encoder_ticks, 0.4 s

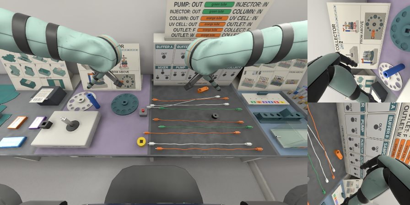R joints 114 62 -95 123 117 -132 110, 451 -240 1116, -9 -71 -70, 99 0 -12, 61, tips 13 -11 103, 13 89 104, 6 37 62. L joints 124 61 -107 121 111 -118 102, 463 244 1116, -10 71 -70, -99 -1 13, 61, tips 13 10 103, 13 -89 104, 5 -37 63. Torso joints 268. Base. Head 0 46. Camera 126 -2 1389, 62 0 -79, 0 -100 0
3351,2759,971,3452,3382,544,3298,61,13,-11,103,13,89,104,6,37,62,3456,2744,828,3420,3316,706,3204,61,13,10,103,13,-89,104,5,-37,63,268,0,0,2048,2049,2571

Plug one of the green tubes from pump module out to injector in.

3352,2757,970,3450,3384,544,3299,61,13,-11,104,13,89,104,6,37,62,3455,2747,828,3421,3314,707,3202,61,13,11,103,13,-89,104,6,-36,63,268,6,-92,2047,2049,2571
